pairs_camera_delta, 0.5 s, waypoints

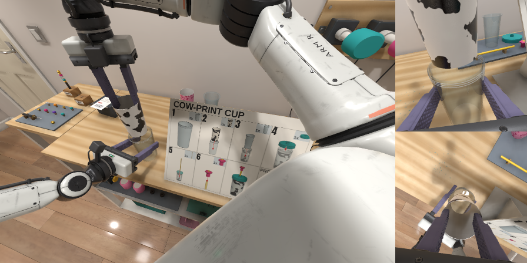R -210 -83 416, 0 70 72, 99 -8 7, 47. L -204 42 560, 37 -35 86, 92 29 -28, 78. Base. Head -35 46. Camera 1349, 0 -70 -72

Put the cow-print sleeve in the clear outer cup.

R: position x=+1 y=+29 z=+33 rotation rx=-0.1 ry=+0.0 rz=+0.0 grip=+4 | L: position x=+0 y=+0 z=+0 grip=-23 | base forward=+0 left=+0 turn_left=+0.0
